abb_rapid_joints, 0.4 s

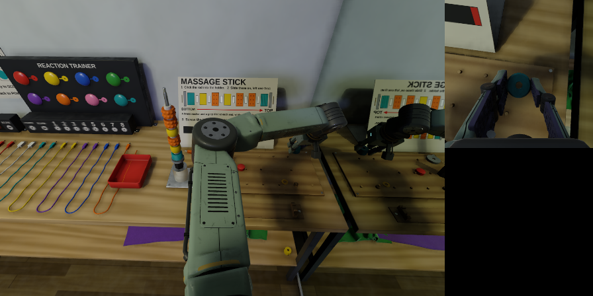R joints -22 94 96 81 115 78 100, 906 -147 75, 47 14 -87, 30 -96 0, 37. Torso joints 616. Base. Head 11 42. Camera 238 16 622, 73 15 -67, 20 -98 0
MoveAbsJ [-22.3,93.6,96.5,80.9,114.5,77.6,99.8], vmax, fine, tool0;
g_MoveTo 36.7;
Set_torso [615.6];
Set_base [0.0,0.0,0.0];
Set_head [11.5,41.7];

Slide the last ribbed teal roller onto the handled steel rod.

MoveAbsJ [-35.1,99.8,90.5,92.4,108.7,82.4,102.2], vmax, fine, tool0;
g_MoveTo 31.0;
Set_base [-0.1,0.0,0.0];
Set_head [11.4,41.7];
